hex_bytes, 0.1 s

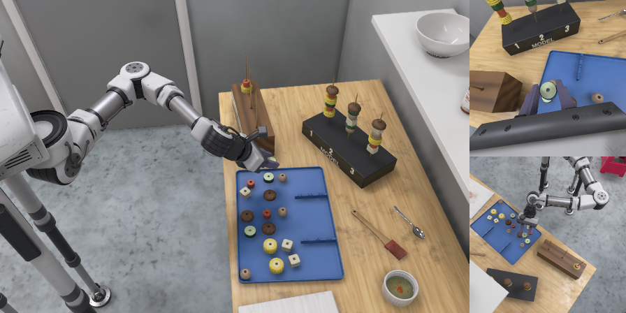R 57 931 819, 64 70 31, 43 0 -90, 33. Base. Camera 1044, -4 74 67, 100 5 0

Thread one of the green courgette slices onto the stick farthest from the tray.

85D71377C7CB802834B68800800800
